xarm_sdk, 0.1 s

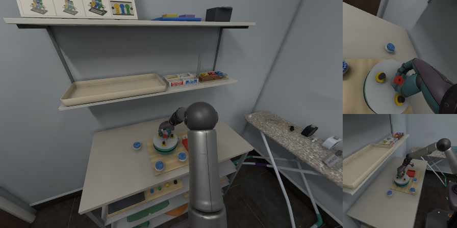R 632 -56 117, -1 -1 -100, 66 75 -1, 19, tips 16 29 124, 24 63 124, 7 64 125, -10 42 56, -22 41 51. Base. Camera 25 122 741, 77 -29 -57, -35 -94 0
arm.set_servo_cartesian([631.7, -56.4, 117.5, -179.3, 0.2, 138.5])
arm.set_gripper_position(172)
arm.move_thumb(15.7, 29.1, 124.0)
arm.move_index(23.7, 62.6, 124.5)
arm.move_middle(7.0, 64.4, 125.1)
arm.move_ring(-10.1, 42.3, 56.2)
arm.move_little(-21.9, 41.5, 51.0)
base.move(0.0, 0.0, 0.0)

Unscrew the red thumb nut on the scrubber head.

arm.set_servo_cartesian([633.0, -58.4, 118.7, -180.0, 0.1, 179.0])
arm.set_gripper_position(40)
arm.move_thumb(15.6, 55.4, 113.9)
arm.move_index(22.3, 52.1, 121.1)
arm.move_middle(6.0, 50.4, 119.3)
arm.move_ring(-10.1, 42.9, 55.6)
arm.move_little(-21.6, 41.4, 50.7)
base.move(0.1, 0.0, 0.0)
